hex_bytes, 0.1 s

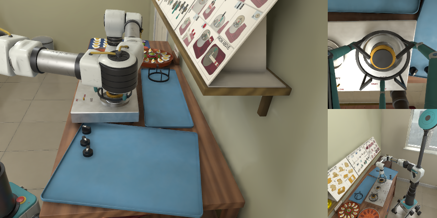R -166 548 1014, -1 100 0, -39 -1 -92, 140, tips 0 -74 199, 66 39 200, -68 40 200. Base. Camera 665, 4 53 85, 100 -8 0

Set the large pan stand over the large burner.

7FF80384D800800800482800800800800800800800800800800800800
